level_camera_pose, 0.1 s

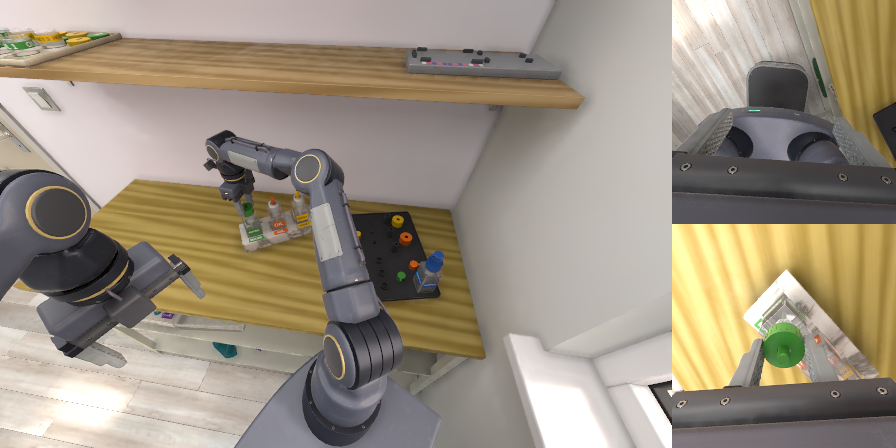R -300 568 596, 0 100 -1, 30 1 96, 42. L -257 361 137, 0 100 0, 59 0 81, 110. Base. Head -54 47. Camera 730, 0 74 68, 100 0 0
R425642399500600499530501596042 L436590284500600500559500581110 B500500500 E500500

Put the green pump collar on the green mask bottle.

R425642399500600499571500570037 E501500
